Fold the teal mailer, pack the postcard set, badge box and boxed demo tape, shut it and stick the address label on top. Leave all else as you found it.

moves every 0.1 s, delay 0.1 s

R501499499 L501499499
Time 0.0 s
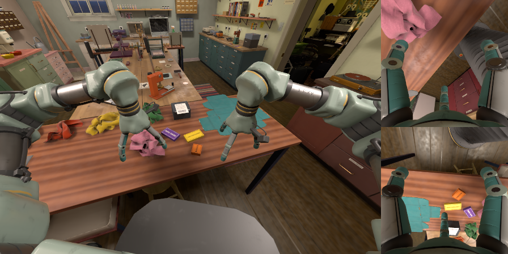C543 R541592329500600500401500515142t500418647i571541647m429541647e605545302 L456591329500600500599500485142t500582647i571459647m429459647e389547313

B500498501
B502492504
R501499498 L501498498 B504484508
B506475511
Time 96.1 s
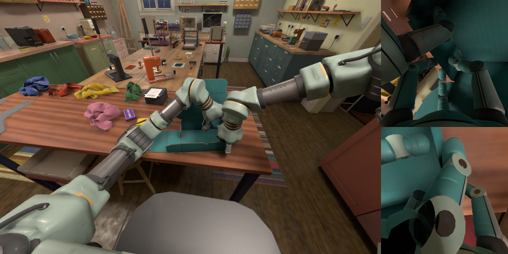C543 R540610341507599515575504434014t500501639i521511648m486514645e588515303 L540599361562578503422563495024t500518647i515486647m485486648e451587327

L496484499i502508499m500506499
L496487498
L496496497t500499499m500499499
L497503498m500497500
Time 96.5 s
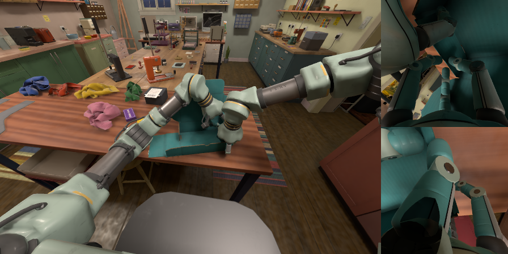C543 R540610341507599515575505434014t500501639i521510648m486515645e588515302 L539595361562579503421562495018t500518647i515496646m484495647e451584328

L497509498i503499500
L498511499i502499500m500498500
L498512499i502500500
L499513499
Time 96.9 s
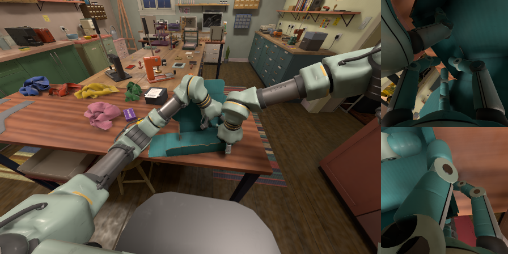C543 R540611341507599515575505434014t500501640i521510648m486514645e588515303 L539597361562578503422562495020t500518646i515491646m485491647e450585328

L500513499i503504501
hold
Rt500507495 Li503507502m500504500
Rt500510492 Lm500505500
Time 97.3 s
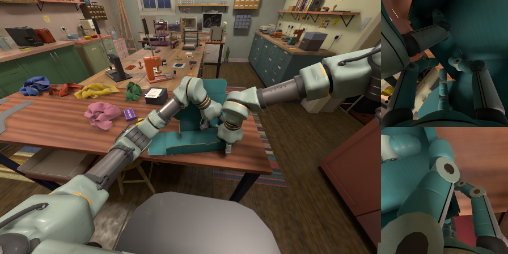C543 R540611341507599515575505434014t500502639i521510648m486514645e588515303 L539597361563578503423563495023t500518646i515487645m484487647e450587328

Rt500511491 Li503508502m500506499
Rt500509493 L500509499500499502500i503509502m500507499
Ri493497497m502496499 L500503497500496502500i504510502
Rt500507494 L500496495500492502500m500508499
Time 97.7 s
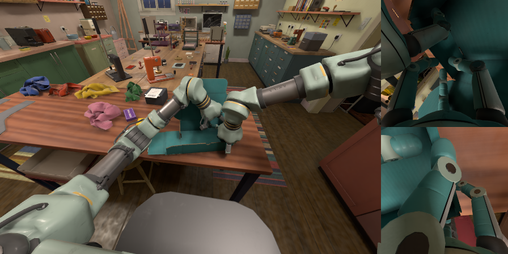C543 R540611341507599515575505434017t500504638i522511648m487515645e588515303 L539597361563577503423563495022t500518646i514487646m484488647e450587328

L500492494500493502500i505510501m501508499e498493503
L500490494i505508501e496490504
L499491494i506506500e496491503
L498494494i506502500m501498500
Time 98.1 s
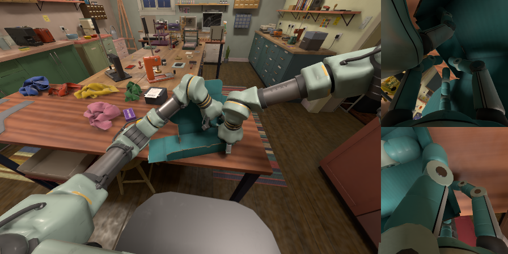C543 R540610341507599516575505434017t500505637i522511648m487517645e588515302 L538594360562578507422562489017t500518646i515497647m484496646e448584328

L498496495i507501500m500496500
Li507500500m500496500
Li507499500
Li507498500
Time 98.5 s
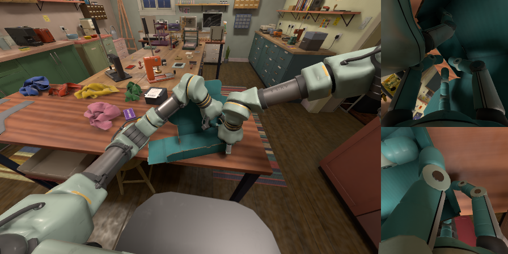C543 R540610341507598516575506434017t500505637i522511648m487517645e588515302 L538594360561579507422562489018t500518646i515498646m485492646e448584328

Li508497501
Li508497501
L500496496i508496501
L500494496501500500500i507495501
L498494495501497501500i507495502
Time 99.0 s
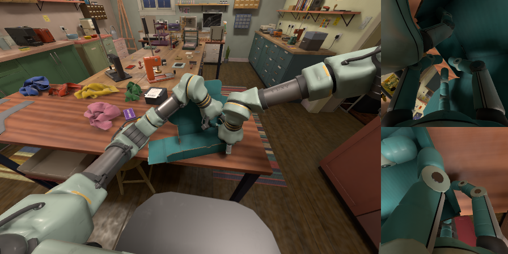C543 R540610341507598517575506434018t500505637i522511648m487517645e588514302 L538594360561579507422562489019t500518646i516496645m485492646e448584328

L496496494501494503500i507494502
L495499494501493504500i506494502
L495501495501494504500i504494502
L497503496i504495502
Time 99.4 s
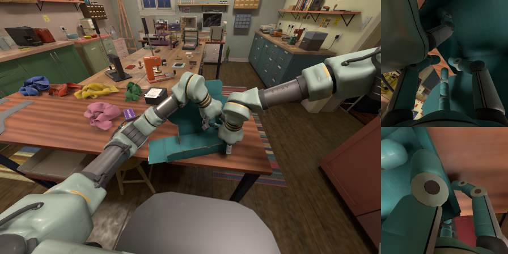C543 R540611341506598516575506434018t500505637i522511648m487517645e589515302 L536593359558580512421560484021t500518646i518491647m485492646e447583328

L499505496
L500507496500499501500i503499501
L500507496
Li502502500
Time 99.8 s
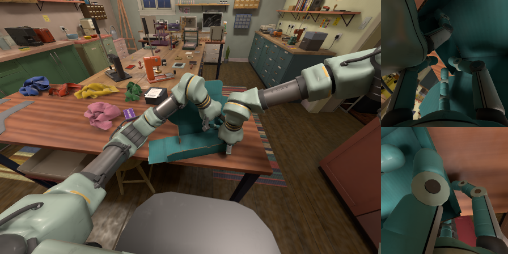C543 R540611341506599516575506434018t500506637i522511648m487517645e589515302 L535594359557581513421559481023t500518646i518486648m485492646e446583328

L501505497i502504499
Li501505499
Li501506499
Li501506500
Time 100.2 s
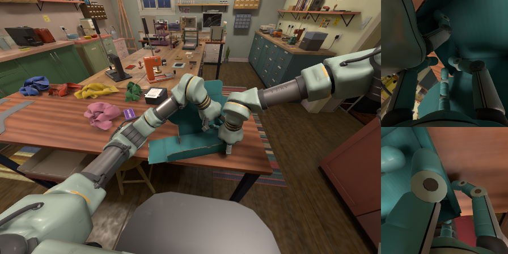C543 R540611341506599515575505434018t500505637i522511648m487517645e589515303 L535595359557581512421559481022t500518646i517487647m485492646e446584328

Li501506500
R500497500501499501500 L501502497i502505500
R500497500502499504500 L501500497i502504500
R501497499504499506500
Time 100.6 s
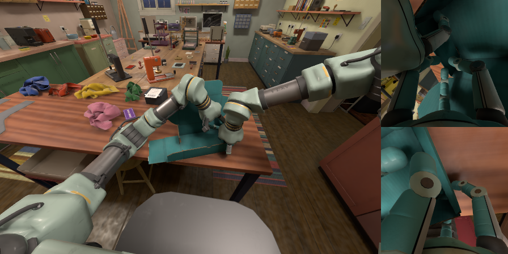C543 R540611341505599516575507434018t500505637i522511648m487517645e589515302 L535595359557581512421558481020t500518646i516492647m485492646e446584328

R501497498504499507500
R501498497504499507500 L500499500i500499500
R500498498503500506500 L500500501501500500500
R500498498502500504500 L500502501i499499500
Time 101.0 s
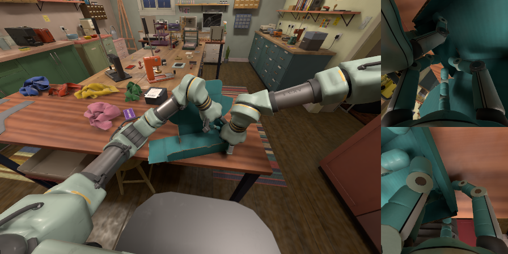C543 R540610341496598522575518436018t500505637i522511648m487517645e596517299 L535596359557581513421558482020t500518646i517494647m485492646e446584328

L500503499i499498500
L499502499i499499500
Li499499500
hold
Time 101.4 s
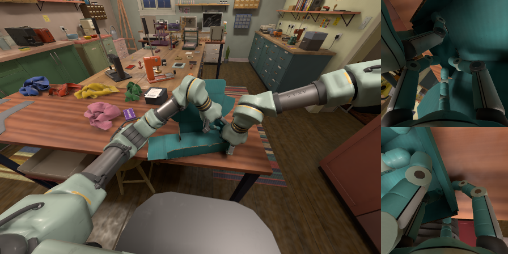C543 R540610341494597522574519436018t500506637i522511648m487517645e597517299 L536596359557581513421558482020t500518646i516491646m485492646e446584328

hold
hold
hold
R499499499 L500497500
R499499499501500498500 L500493500
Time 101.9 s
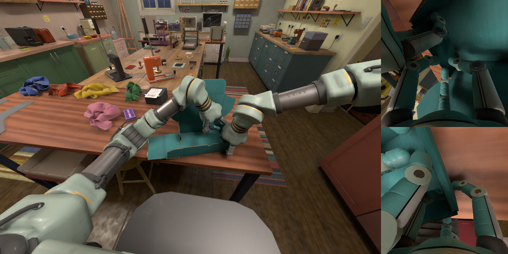C543 R540610341494597522574519436018t500505637i522511648m487516645e598517299 L536596359557581513421558482020t500518646i516491646m485492646e446584328

R498500499501500497500 L500489499
R498500498501500496500 L499488498
R498500498501500496500 L500491498
R498499498501500496500 L501495499
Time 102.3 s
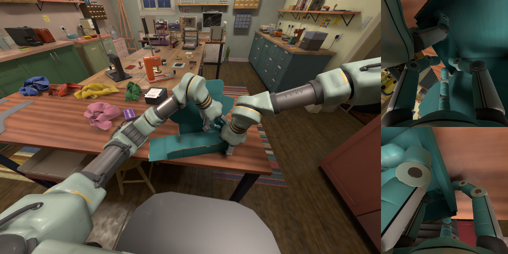C543 R540610341497597523575517436018t500505637i522512648m487516645e595517300 L536594359557581513421558482020t500518646i516491646m485492646e446582329

hold
hold
R500499499
hold
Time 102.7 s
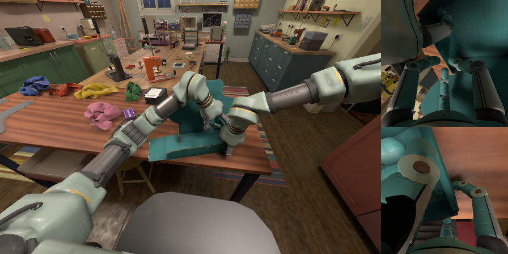C543 R540611341501597524575515436019t500506637i522512648m487516645e593516300 L536593359557581513421558482020t500518646i516491646m485492646e447582329

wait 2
L501501500500503500500
L502504501500505500500
L502506501
L500507500500502500500
L499506498
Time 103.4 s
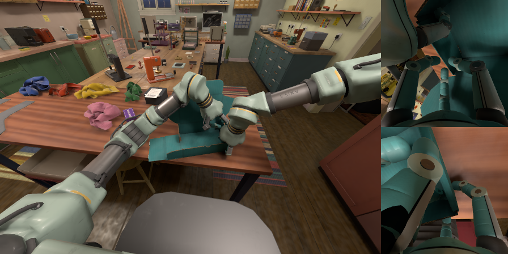C543 R540611341501597524575515436018t500505637i522512648m487516645e593516300 L537594359557581511420558485020t500518646i516491646m485492646e448582329

L499506498
L499506498m499500501
hold
Li500503500
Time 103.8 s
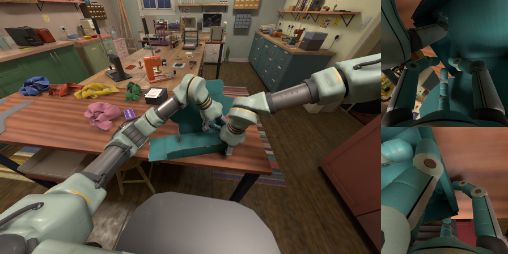C543 R540611341501597524575515436018t500505637i522512648m487516645e593516301 L536596360558581511420559486021t500518646i515489647m485490646e447583329

hold
L501505499i500504500
Li500505499m498502501
L501508499
L500511498i500506499
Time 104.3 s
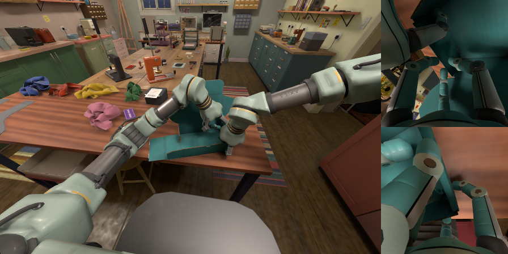C543 R540611341501597524575515436018t500506637i522512648m487516645e593516301 L536596360558581511421559486021t500518646i516489647m485490646e447584329

L500514498m497502502
L500516498m497503502
L500516499i500508499
L500516499i500509499
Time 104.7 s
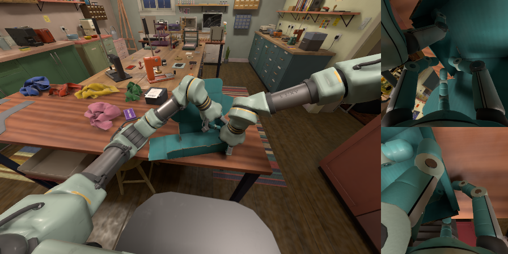C543 R540611341501597524575515436019t500506637i522512648m487516645e593516301 L536596360559580512421560487022t500518646i516487647m485489646e447585328

L501515499m497505502
Li499512499
Lm496504502
Li499515498
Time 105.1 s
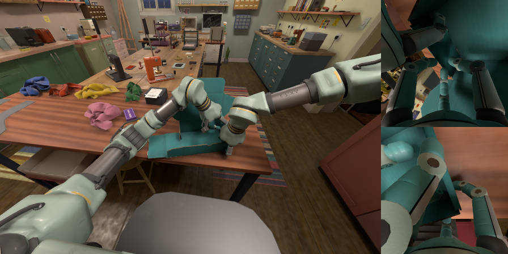C543 R540611341501597524576515436019t500506636i522512648m487516645e593516301 L536597360559580512421560487023t500518646i515483647m486491646e446585328

Li498516498m495502502
Rt500504496i494497497m501496499 Li498518497
R500499499500499500500t500502499i498499499m500499500 L500513498i498519497
R501499499500497501500t500499500i501500500m499500500 L499512498i498520497m494501503
